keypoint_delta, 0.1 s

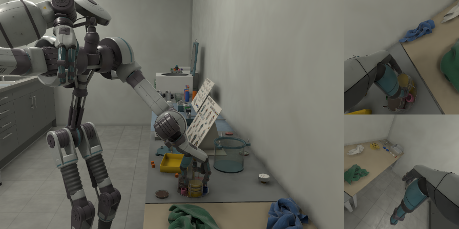R -344 119 1026, 0 100 1, 19 1 -98, 119, tips 21 -14 152, 30 130 154, 6 130 155. L 103 551 1125, 1 100 0, -100 1 -4, 33, tips 22 -21 153, 22 -93 155, 9 -55 80. Base. Camera 1417, 0 24 97, 100 -1 0

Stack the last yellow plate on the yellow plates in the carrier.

R500500500t500500500i500500500m500500500 L500500500504500500495500500i500501500m500501500 B500500500
